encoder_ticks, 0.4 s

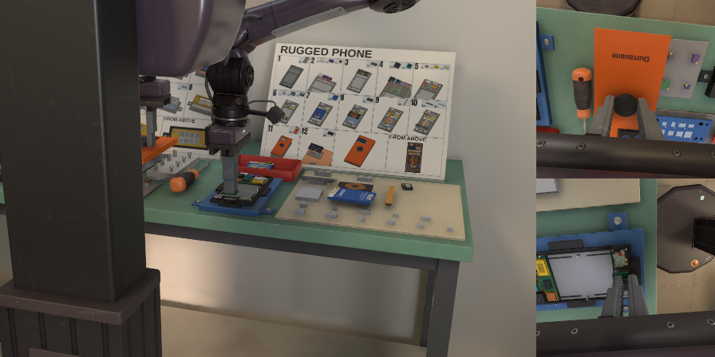R joints 78 21 -110 107 -70 -17 85, 348 -48 897, 0 0 -100, -100 0 0, 6. L joints 78 43 -96 109 -80 -13 155, 411 159 953, 0 0 -100, 0 100 0, 28. Torso joints 840. Base. Camera -723 -377 1283, 92 22 -31, 24 -97 2
2941,2292,802,3266,1247,1851,3013,6,2936,2541,960,3293,1143,1898,3815,28,840,0,0,2048

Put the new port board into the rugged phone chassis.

2925,2291,794,3253,1266,1838,3003,0,2936,2541,959,3293,1143,1897,3816,0,840,0,0,2048
